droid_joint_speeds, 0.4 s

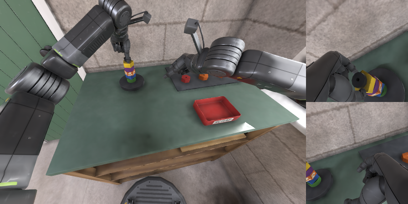R joints 107 43 -81 117 -124 67 -62, 557 -52 159, 26 66 -70, 93 -37 0, 44, tips 15 6 124, 15 87 125, 6 44 74, -10 40 66, -21 39 60. L joints 103 20 -64 71 48 -101 60, 665 151 162, 0 0 -100, -93 -38 0, 20, tips 14 -24 124, 14 -73 126, 6 -45 63, -10 -41 57, -22 -42 51. Torso joints 183. Base. Head 2 39. Camera 162 3 402, 66 3 -75, 3 -100 -1

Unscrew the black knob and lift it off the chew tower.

[0.00, 0.00, 0.00, 0.00, 0.00, 0.00, 0.00, 0.53, 0.000, 0.000, 0.000, 0.000, 0.000, 0.000, 0.000, 0.000, 0.000, 0.000, 0.000, 0.000, 0.000, 0.000, 0.000, -0.06, 0.18, 0.05, 0.39, 0.05, -0.17, 0.14, 0.67, 0.002, 0.019, 0.000, 0.001, -0.025, -0.002, 0.000, 0.003, 0.015, 0.001, 0.002, 0.016, 0.002, 0.006, 0.013, -0.001, 0.001, 0.001, 0.000, 0.00, 0.00]
